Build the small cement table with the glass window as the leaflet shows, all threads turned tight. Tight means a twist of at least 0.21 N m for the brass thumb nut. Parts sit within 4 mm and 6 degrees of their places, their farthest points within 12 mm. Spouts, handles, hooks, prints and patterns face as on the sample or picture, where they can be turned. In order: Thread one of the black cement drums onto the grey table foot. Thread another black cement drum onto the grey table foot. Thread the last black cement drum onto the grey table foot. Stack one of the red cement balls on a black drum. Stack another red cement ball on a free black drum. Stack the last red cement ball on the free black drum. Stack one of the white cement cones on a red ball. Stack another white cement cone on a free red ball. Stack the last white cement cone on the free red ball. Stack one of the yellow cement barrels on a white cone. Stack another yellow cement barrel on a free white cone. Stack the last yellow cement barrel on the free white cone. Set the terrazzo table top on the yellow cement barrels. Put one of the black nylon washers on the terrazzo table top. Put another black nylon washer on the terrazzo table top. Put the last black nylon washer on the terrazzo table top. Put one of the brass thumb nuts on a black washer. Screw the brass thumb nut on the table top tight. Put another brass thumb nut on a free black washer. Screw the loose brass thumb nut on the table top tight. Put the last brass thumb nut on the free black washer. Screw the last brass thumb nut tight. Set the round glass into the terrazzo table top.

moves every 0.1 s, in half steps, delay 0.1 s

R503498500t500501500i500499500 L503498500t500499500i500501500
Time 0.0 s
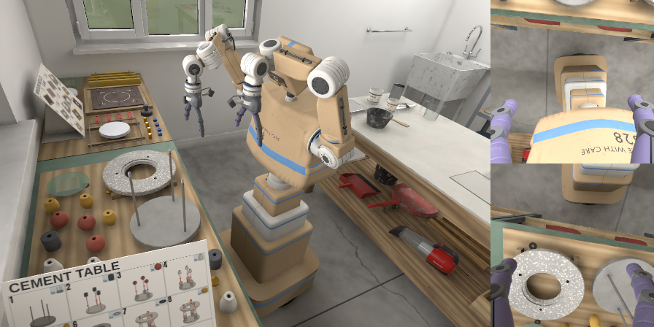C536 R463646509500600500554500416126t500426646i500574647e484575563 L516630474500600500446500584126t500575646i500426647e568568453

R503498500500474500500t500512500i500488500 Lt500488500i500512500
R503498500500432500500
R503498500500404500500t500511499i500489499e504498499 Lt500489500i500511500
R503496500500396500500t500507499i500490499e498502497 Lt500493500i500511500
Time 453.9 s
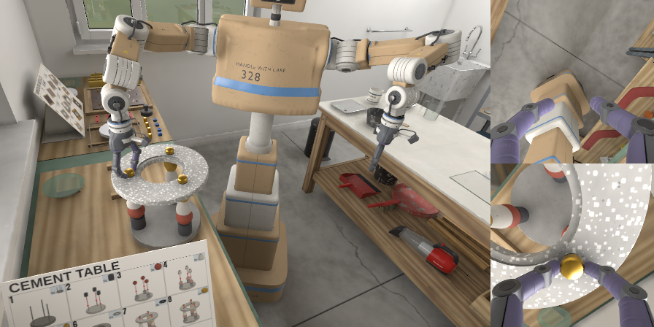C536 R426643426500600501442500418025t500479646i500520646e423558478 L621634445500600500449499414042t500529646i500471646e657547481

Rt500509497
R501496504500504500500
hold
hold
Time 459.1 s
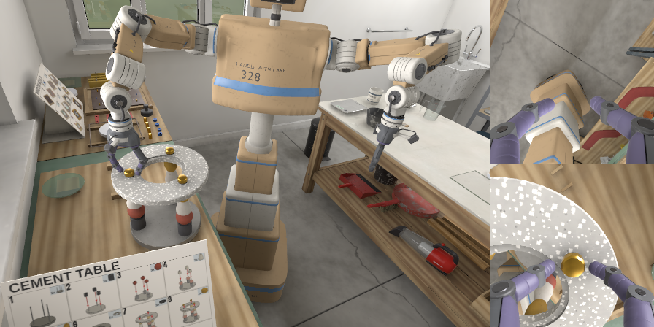C536 R426642426499600500401499516039t500472646i500528647e424553478 L621634445500600500449499414042t500529646i500471646e657547481

hold
hold
hold
R500500503
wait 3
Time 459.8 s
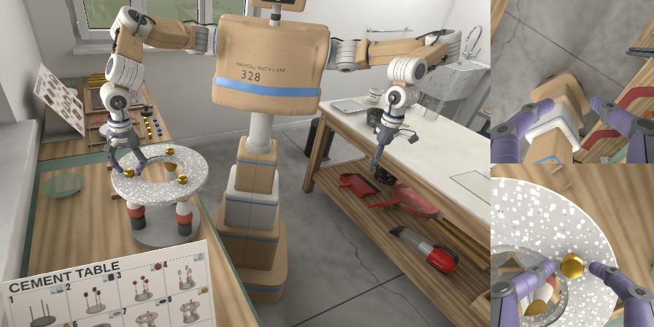C536 R426643426499600500401499517039t500472646i500528647e424553478 L621634445500600500449499414042t500529646i500471646e657547481

R501500504t500511500i500489500
Rt500508498i500489497
R500500503t500504500i500496500
R498498504499508498500t500505498i500494498
R500498503499546498500t500516495i500480493
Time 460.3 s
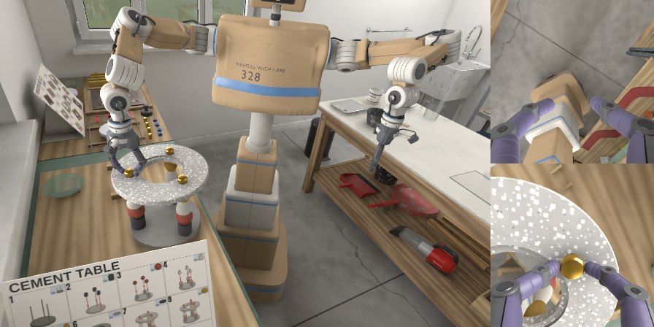C536 R426643426500600500403500523026t500478646i500521646e424553478 L621634445500600500449499414042t500529646i500471646e657547481

R500498503500586500500t500525489i500466483
R500498503500606500500t500528486i500462479
R500498503498612501500t500527487i500463480
R499496506498612501500t500525488i500464481
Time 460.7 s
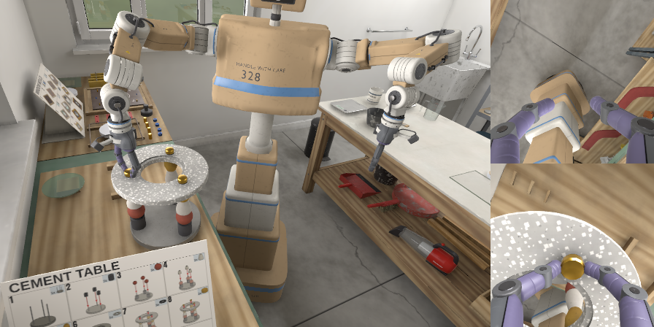C536 R426643426500600500438500578023t500481645i500520646e422557478 L621634445499600500449499414042t500529646i500471646e657547481

R499496506500612500500i500464482e505510494
R499496506500612500500t500525489i500465482
R501496504500614500500e508502494
R501496504500612500500e508496497
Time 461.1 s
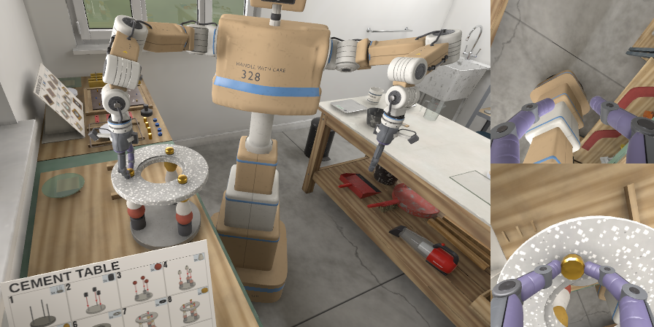C536 R426643426500600500514500599023t500481645i500520646e422559478 L621634445500600500449499414042t500529646i500471646e657547481

R501496504500614500500t500524489i500466483
R501496504500614500500e508504494
R501496504500610500500e508496497
R501496504500586500500
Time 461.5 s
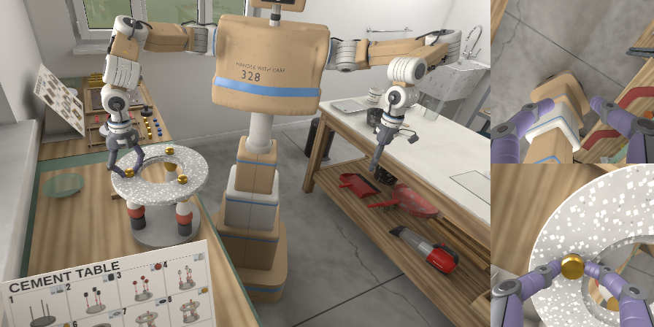C536 R425643426500600500582500558023t500481645i500520646e422558478 L620634445500600500449499414042t500529646i500471646e657547482

R501496504500558500500
R501496504500546500500e506500495
R501496504500544500500
R501496504498544501500
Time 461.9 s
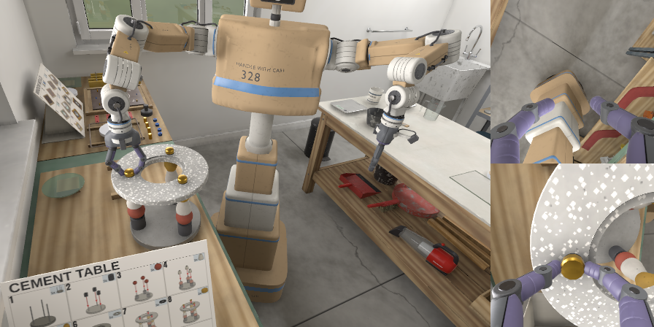C536 R425643426500600501597500523023t500481645i500520646e423558478 L620634445500600500449499414042t500529646i500471646e657547481

R501496504498542501500
R501496504500542500500
R501496504500542500500e511494494
R501496504500542500500
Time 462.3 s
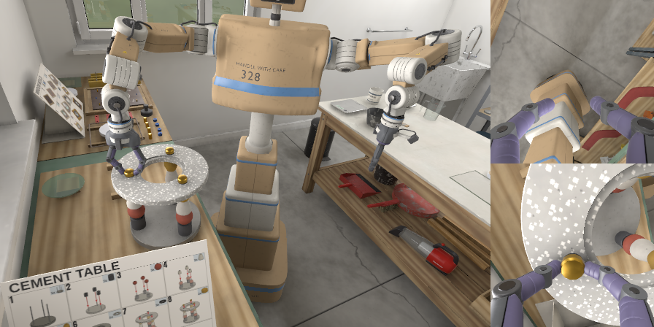C536 R425643426499600500600501493023t500481645i500520646e422558478 L620634445500600500449499414042t500529646i500471646e657547482

R501496504500542500500
R500496503499544498500
R500496503500542500500e508500494
R501496504500526500500
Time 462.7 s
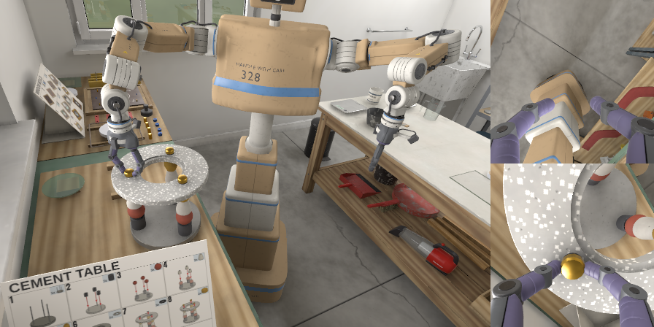C536 R425643426500600500593500464023t500481645i500520646e422558478 L620634445500600500449499414042t500529646i500471646e657547482

hold
R501496504500504500500
hold
hold
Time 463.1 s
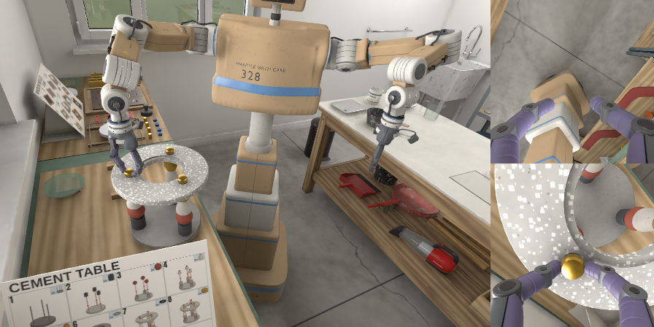C536 R425643426500600500592500460023t500481645i500520646e422558478 L620634445500600500449500414042t500529646i500471646e657547481

hold
hold
R501494504
hold
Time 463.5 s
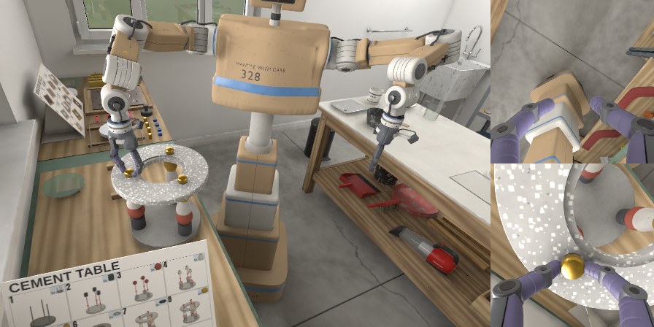C536 R425643426500600500592500460023t500481645i500520646e422558478 L620634445500600500449499414042t500529646i500471646e657547481

R502494503
hold
hold
R501494504498518501500
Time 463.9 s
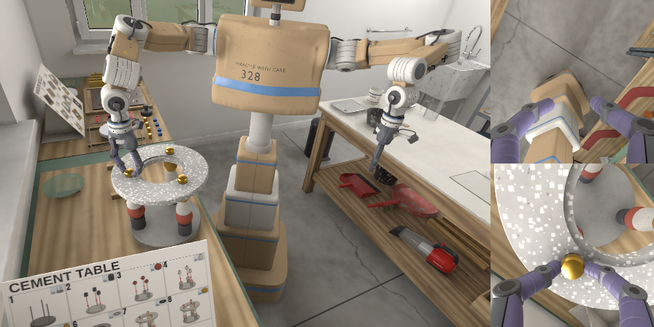C536 R425643426500600500592500460023t500480645i500520646e422558478 L620634445500600500449499414042t500529646i500471646e657547481

R501494504498534501500
R502494503500540500500e509498496
R502494503500542500500
R502494503500544500500
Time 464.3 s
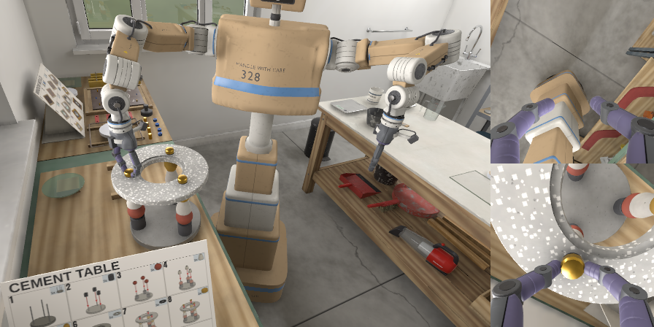C536 R425643426500600500579500438023t500480645i500520646e422558478 L620634445500600500449500414042t500529646i500471646e657548482

R501494504500544500500
R505494506500542500500
R505494506500540500500e506498495
R505494506500526500500e508492497
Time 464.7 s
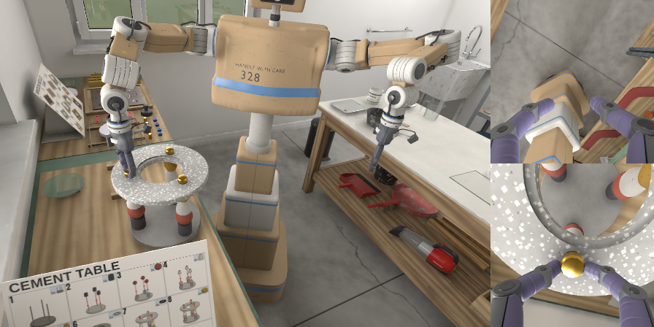C536 R425643426500600500557500418023t500480645i500520646e422559478 L620634445500600500449500414042t500529646i500471646e657547482

hold
hold
hold
R504494505500516500500
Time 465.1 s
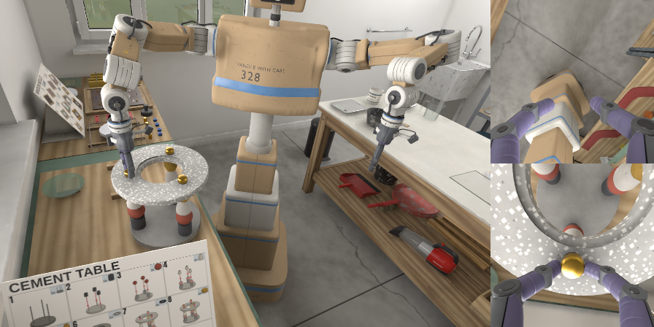C536 R425643426499600500554500416023t500481645i500520646e422558478 L620634445500600500449499414042t500529646i500471646e657547482

R504494505500532500500t500523490i500467484
R502494503500538500500e510500493
R502494503500538500500
R502494503500538500500
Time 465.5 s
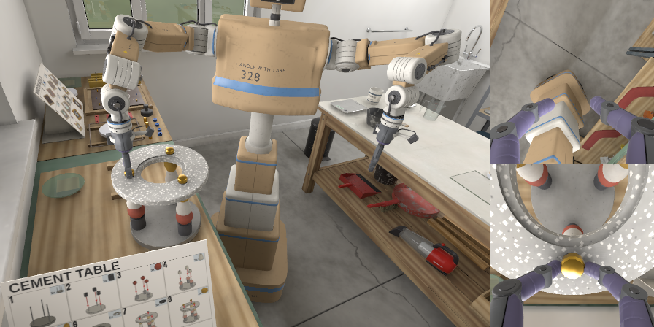C536 R425643426499600500532500405023t500480646i500520646e422558478 L620634445500600500449499414042t500529646i500471646e657547481

R506494505500536500500
R506494505500524500500
hold
hold
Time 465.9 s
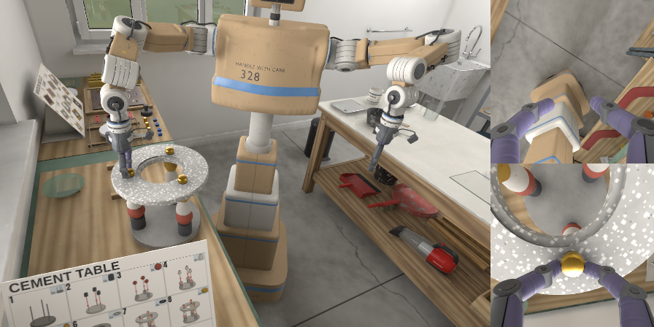C536 R425643426499600500516500401022t500481645i500520646e422559478 L620634445500600500449500414042t500529646i500471646e657547481

Rt500517493i500475490
Rt500506498i500491497
Rt500499500i500501500
Rt500497500i500503500
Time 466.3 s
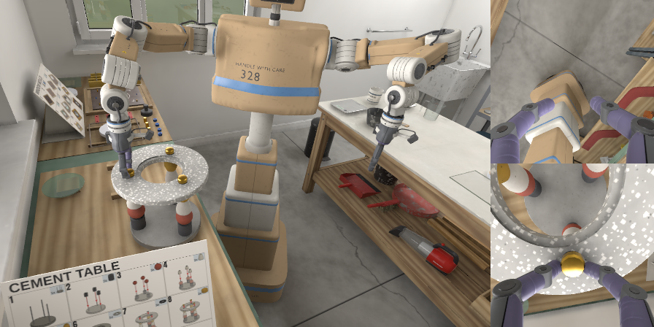C536 R425643426500600500516500401027t500479646i500522646e422559478 L620634445500600500449499414042t500529646i500471646e657547482

Rt500496500i500504500
Rt500492500i500508500
Ri500506500
hold
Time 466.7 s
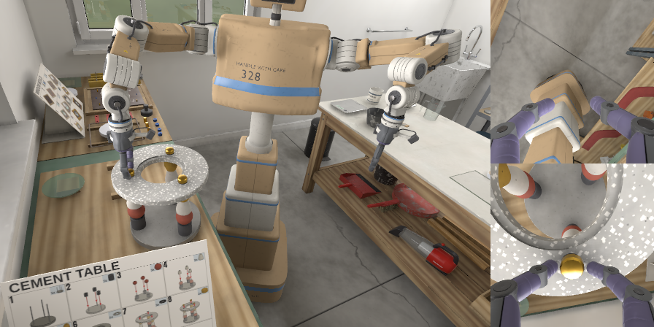C536 R426643426500600500516501401040t500472646i500528646e422559478 L621634445499600500449499414042t500529646i500471646e657547481

Rt500499500
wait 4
R500500503
hold
hold
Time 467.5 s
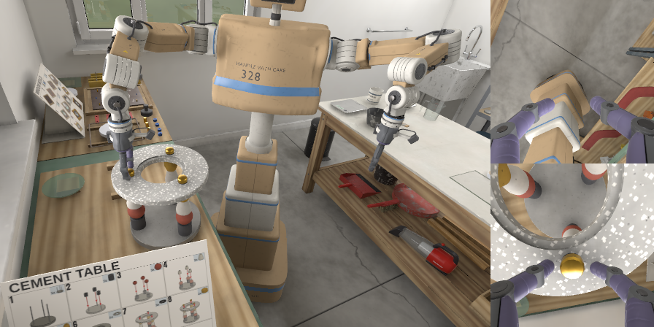C536 R426643426500600501516501401042t500470646i500529646e423559478 L621634445500600500449499414042t500529646i500471646e657547481

hold
R496486505500496500500t500505500i500495500
R489474508500492500500e506480501
R466470518503480500500t500505500e502472506
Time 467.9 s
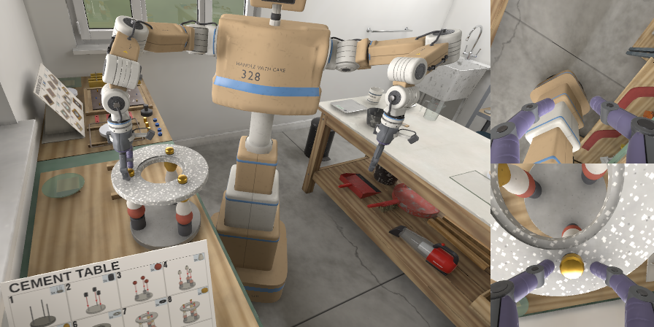C536 R425642426500600501518501402038t500473646i500527646e422557478 L621634445500600500449499414042t500529646i500471646e657547481

R445470526503470500500t500501500i500499500e494472512
R431482531503464500500t500506498i500492498
R427498536504462502500t500502500i500498500
R427510536505462504500t500505499i500493498
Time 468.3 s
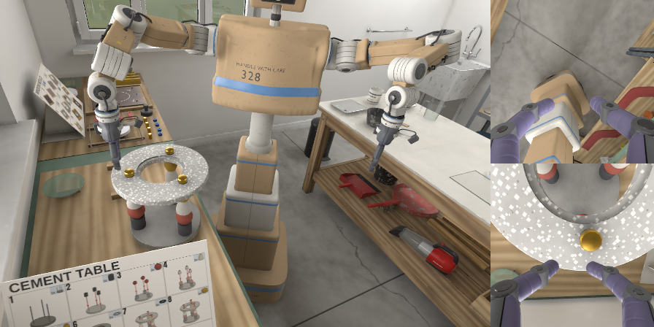C536 R411638432499600503542503409025t500479645i500521645e418553482 L621634445499600500449499414042t500529646i500471646e657547482

R430516537506462505500t500498501i500502501
R434522539506462505500i500501501
R437528539506464505500t500498501
R438534541508462507500e485534504
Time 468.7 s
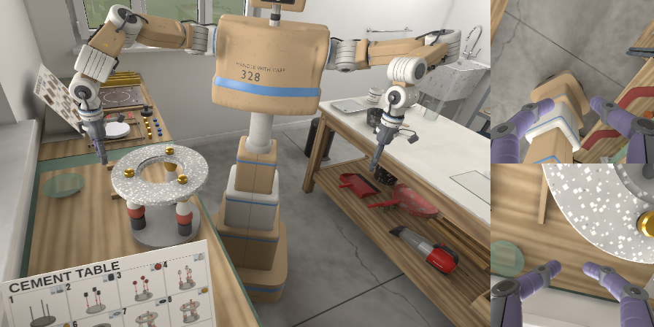C536 R397643439494600507565509424027t500477646i500521646e414555485 L620634445500600500449499414042t500529646i500471646e657547481

R441538541507462510500e484536505
R447540542507464510500e480532513
R451542541507464510500e479532516
R455546543507464512500e476538521
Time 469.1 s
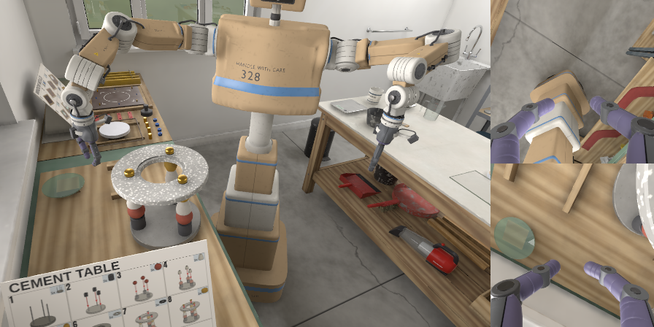C536 R386651446487599509580516442027t500478646i500522647e409562489 L620634445500600500449499414042t500529646i500471646e657547481

R459550543506464515500e477536522
R463552545508464517500e476536525
R469550543508466517500e477534527 Le496500495
R473552545506466518500e478538531
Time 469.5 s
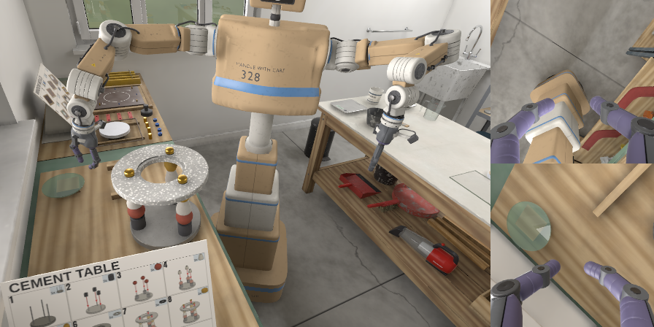C536 R377662455474596510590527466027t500478646i500522647e403569495 L620634445500600500449499414042t500529646i500471646e657547481

R476554545503468520500e476540535
R481552544502468523500e481536534
R485552546502468523500e484534532
R491548544502470523500e487532530
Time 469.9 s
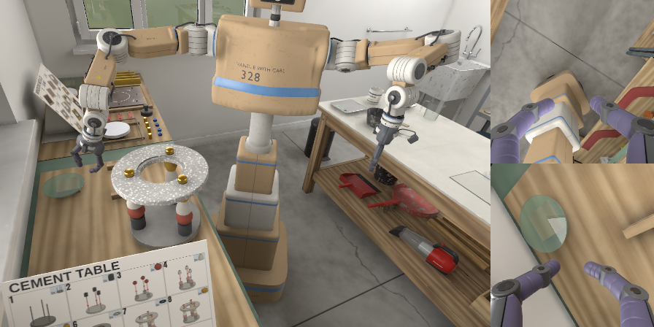C536 R371673464458591505590542489027t500478646i500522647e399576503 L620634445500600500449499414042t500529646i500471646e657547481

R493546548501470524500e488534531
R496540548497470527500e489532533
R497536550496472525500e492532533
R498528551496472525500e489530543
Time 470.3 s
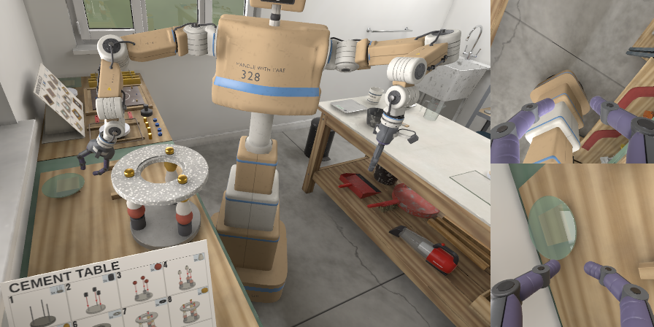C536 R369683473443582495581558508027t500478646i500522647e396583510 L620634445500600500449499414042t500529646i500471646e657547481

R497518552493472525500e487522552
R496506545494478519500e485510551
R495498536497484512500e487502547
R496494521
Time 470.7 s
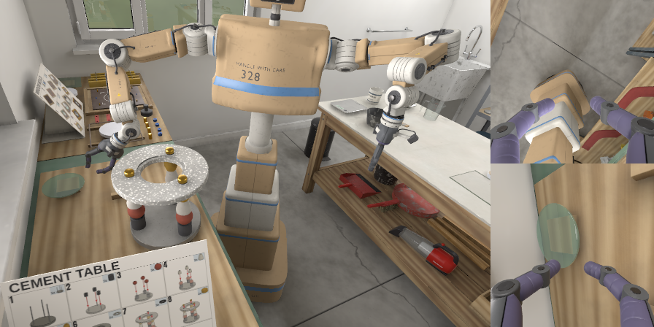C536 R368687482433572482569570520027t500478646i500522647e394586521 L620634445500600500449499414042t500529646i500471646e657547481

hold
hold
hold
R502498503
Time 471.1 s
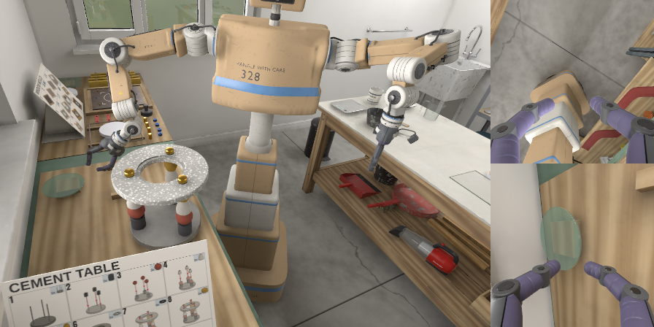C536 R368686484432571480568571521027t500478646i500522647e393586522 L620634445500600500449500414042t500529646i500471646e657547481

hold
R498502501
R493514498
R486530495
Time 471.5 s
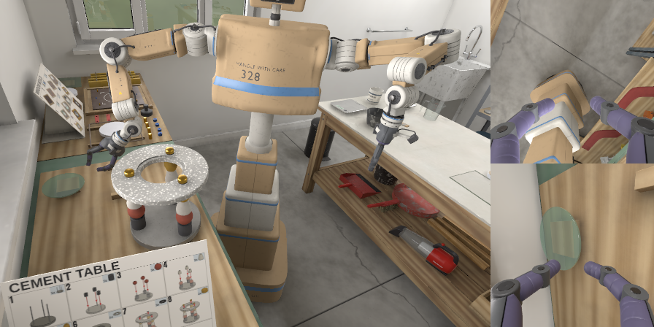C536 R367688484432571480568571521027t500478646i500522647e394586521 L620634445500600500449499414042t500529646i500471646e657547481

R480546493
R476556491e519544476
R473558490
R470546490
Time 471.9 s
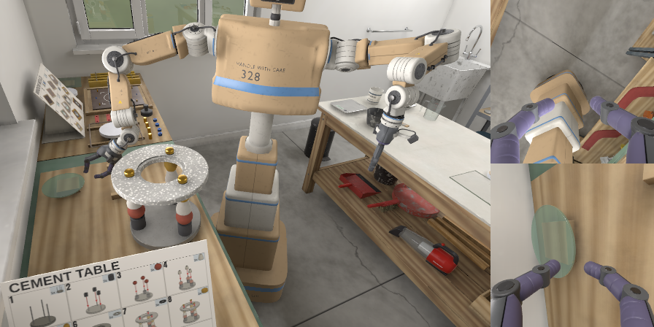C536 R363698482432571480568571521027t500478646i500522647e397595516 L620634445500600500449499414042t500529646i500471646e657547481

R470528490
R470514490
R472502493
R475498493
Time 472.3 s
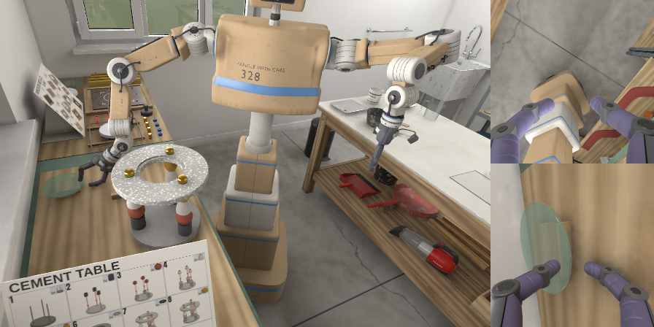C536 R356704479432571480568571521027t500478646i500522647e400599513 L620634445500600500449499414042t500529646i500471646e657547481

R479496496
R488496497
hold
hold
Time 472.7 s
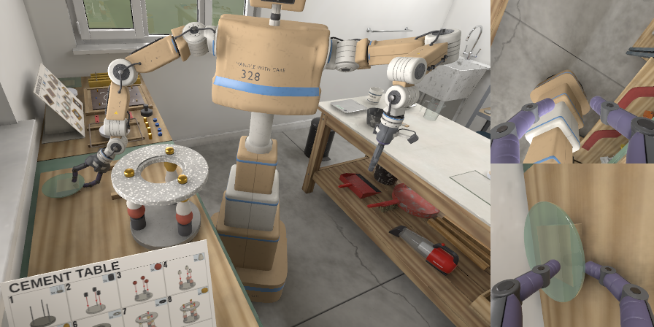C536 R352704478432571480568571521027t500478646i500521647e400599513 L620634445500600500449499414042t500529646i500471646e657547481

R500496503
hold
Rt500505500i500495500
hold
Rt500505500i500495500
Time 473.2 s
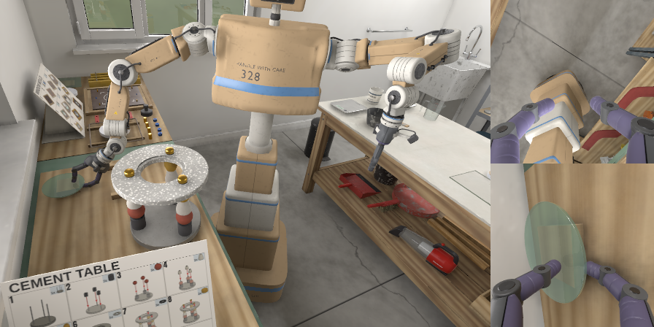C536 R352704478432571480568571521019t500482646i500518647e400599513 L620634445500600500449500414042t500529646i500471646e657547481

Rt500505500i500495500
Rt500505500i500495500
Rt500505500i500495500
Rt500505500i500495500
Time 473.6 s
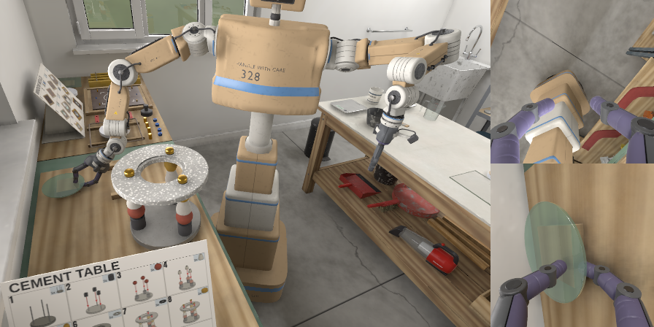C536 R352704478432571480568571521010t500487647i500513647e400599513 L620634445500600500449499414042t500529646i500471646e657547481

Rt500504498i500495498
Rt500511495i500484493
Rt500517491i500475486
Rt500518491i500473485
Rt500518491i500473485
Rt500517492
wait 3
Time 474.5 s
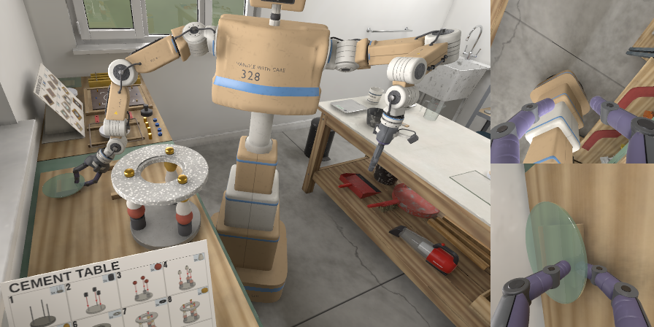C536 R352704478432570480567571521004t500490645i500511646e400600513 L620634445500600500449499414042t500529646i500471646e657547481

R503498500
hold
R503498500
R503498500
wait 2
R501488502498500507500
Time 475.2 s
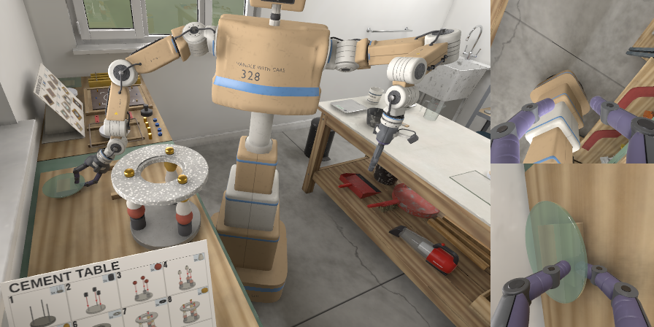C536 R352704478432570480567571520004t500490645i500511646e400600513 L620634445500600500449499414042t500529646i500471646e657547481

R500478500495500516500
R498464501492500526500
R496454501489500533500
R496452501487500537500
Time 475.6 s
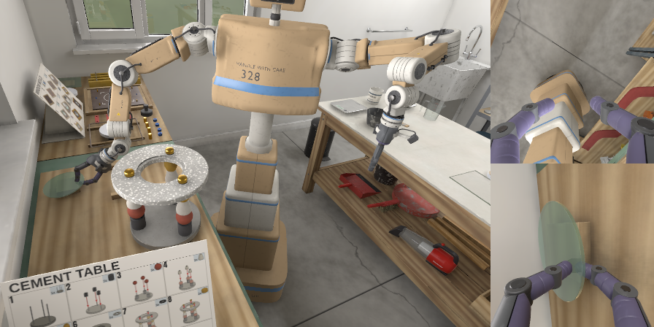C536 R352699477423559477557581517000t500492645i500509645e401600513 L620634445500600500449500414042t500529646i500471646e657547481

R498452501489498538500
R498450501489498536500i500479489
R502450499489494533500
R507460490491480522500t500517490i500481491
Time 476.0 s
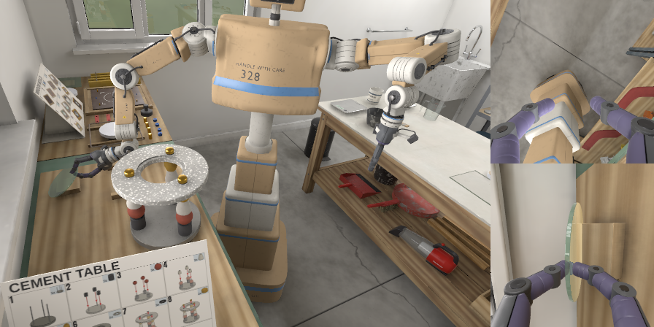C536 R350689477411536472534593511000t500490646i500506643e402602512 L620634445500600500449500414042t500529646i500471646e657547481

R514474479496468508500e502486476
R513482478498470501500e494494505
R511486482498474501500e493510528
R509486486500476503500e496516525
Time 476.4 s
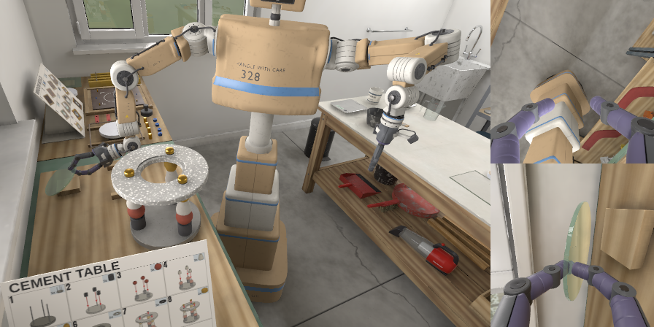C536 R353684472416530455527595514000t500490646i500506643e401601512 L620634445500600500449500414042t500529646i500471646e657547481

R513486478500472503500e500514520
R517482470498466501500t500518490i500482492e500514520
R521476462498460501500e497508520
R523474460498458501500e494504519
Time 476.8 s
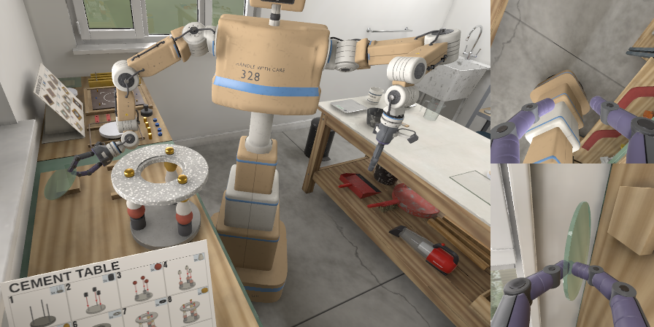C536 R356682466427530438523595519000t500490646i500506643e401603516 L620634445500600500449500414042t500529646i500471646e657547481

R523470458498458501500e493498520
R525466457498458501500e490492523
R525464457498458501500e488486521
R525460457498458501500e487484520
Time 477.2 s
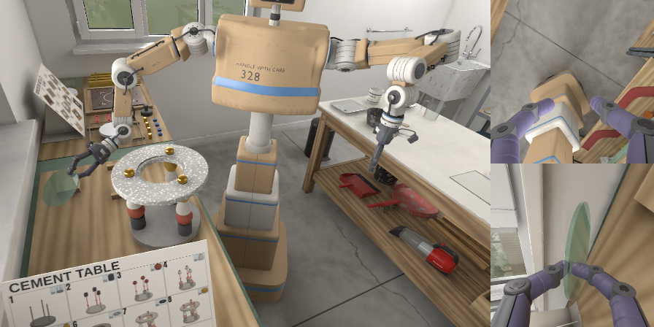C536 R362676456451530418515596525000t500490646i500506643e398601520 L620634445500600500449500414042t500529646i500471646e657547481

R527454453498458501500e486478518
R528450454498458501500t500519489i500483492e486474518
R529448456498458501500e488474517
R531442455498458501500e488472517
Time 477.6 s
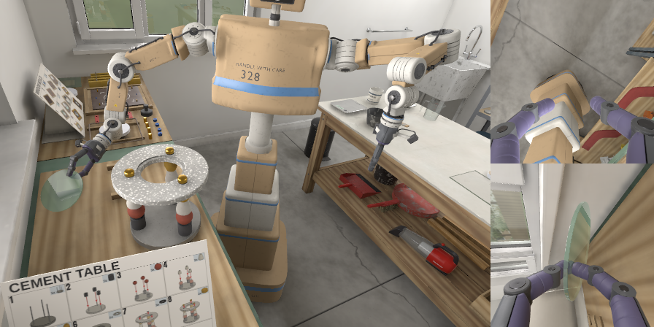C536 R367668447474529408508596528000t500490645i500506643e396596524 L620634445500600500449500414042t500529646i500471646e657547481

R531440455500458500500e488474514
R532438456500458500500e490474510
R533434458500458500500i500484493e492476503
R537430460498460501500
